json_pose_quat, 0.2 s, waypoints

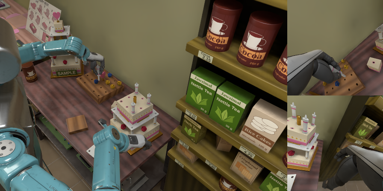R 490 -211 193, 4 26 -96, 98 -17 -1, 78, tips 15 0 124, 21 93 125, 4 93 125. L 526 291 207, 0 0 -100, -95 -31 0, 4, tips 15 -37 124, 24 -54 125, 6 -57 126. Base. Camera 247 -720 1007, 35 64 -68, 89 -46 3
{"right": {"position": [0.490, -0.211, 0.193], "rotation": [0.091, -0.759, -0.637, -0.099], "gripper": 0.078, "thumb": [0.015, 0.000, 0.124], "index": [0.021, 0.093, 0.125], "middle": [0.004, 0.093, 0.125]}, "left": {"position": [0.526, 0.291, 0.207], "rotation": [0.000, -0.810, 0.586, 0.002], "gripper": 0.004, "thumb": [0.015, -0.037, 0.124], "index": [0.024, -0.054, 0.125], "middle": [0.006, -0.057, 0.126]}, "base": [0.000, 0.000, 0.000]}

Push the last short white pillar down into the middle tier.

{"right": {"position": [0.491, -0.212, 0.193], "rotation": [0.089, -0.757, -0.639, -0.104], "gripper": 0.077, "middle": [0.004, 0.092, 0.125]}, "left": {"position": [0.531, 0.240, 0.230], "rotation": [0.000, -0.759, 0.651, 0.002], "gripper": 0.000, "thumb": [0.016, -0.050, 0.119], "index": [0.022, -0.048, 0.122], "middle": [0.005, -0.048, 0.121]}, "base": [0.000, -0.001, 0.000]}
